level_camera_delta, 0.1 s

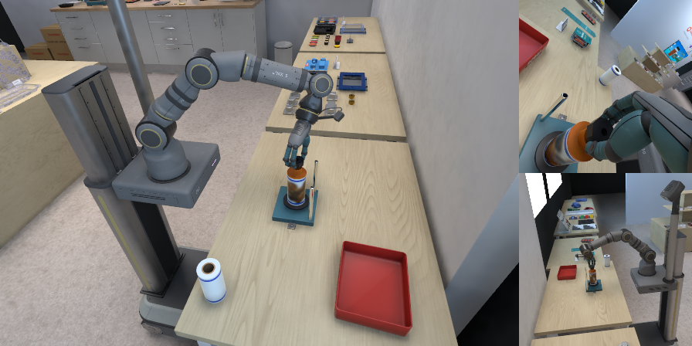R 80 518 690, 0 100 0, -67 0 -74, 32, tips 14 17 105, 18 62 105, 3 62 105. Base. Camera 708, -4 63 78, 100 6 0

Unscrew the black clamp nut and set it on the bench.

R500499500500436500485t501526492i500483495m500493497 B500500500
